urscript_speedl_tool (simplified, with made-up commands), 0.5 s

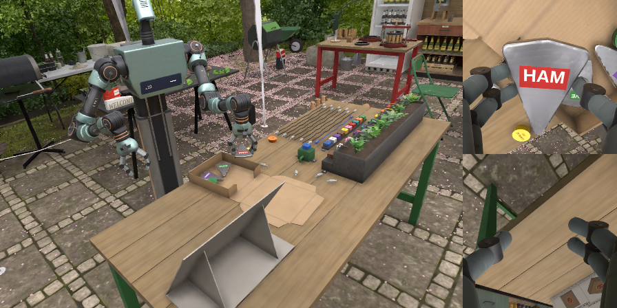R -459 684 1157, 29 94 -16, 94 -25 22, 59, tips 0 -38 146, 12 37 147, -12 37 147. L 5 683 1265, 0 100 0, -100 0 -7, 60, tips 0 42 145, 12 -38 147, -12 -31 147. Base. Camera 832, -4 48 88, 100 8 0

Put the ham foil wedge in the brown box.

right: speedl(in_tool([0.000, 0.000, 0.000, 0.00, 0.00, 0.00]), a=5)
right: rq_move(137)
right: set_thumb([0.000, 0.000, 0.000])
right: set_index([0.000, 0.000, 0.000])
right: set_middle([0.000, 0.000, 0.000])
left: speedl(in_tool([0.000, 0.000, 0.000, 0.00, 0.00, 0.00]), a=5)
left: rq_move(164)
left: set_thumb([0.000, 0.000, 0.000])
left: set_index([0.000, 0.000, 0.000])
left: set_middle([0.000, 0.000, 0.000])
set_base([-0.015, -0.114, -0.097])
